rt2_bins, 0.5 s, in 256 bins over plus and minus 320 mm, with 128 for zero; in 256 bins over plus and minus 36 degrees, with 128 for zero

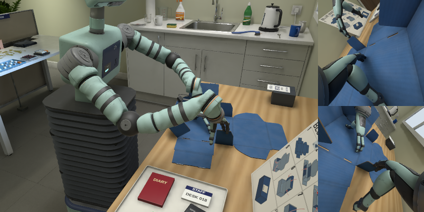R 627 -195 83, 10 -11 -99, 42 90 -6, 81, tips 13 -16 100, 20 101 97, 4 95 102. L 547 -7 -2, 2 -1 -100, -69 73 -2, 81, tips 13 31 89, 18 -110 89, 3 -111 91. Base. Camera 615 -1030 658, -23 85 -48, 97 26 -1

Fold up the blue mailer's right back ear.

0 128 151 123 128 128 128 0 128 128 128 127 125 129 128 128 128 128 128 128 128 128 128 0 128 128 128 128 128 128 128 128 128 128 128 128
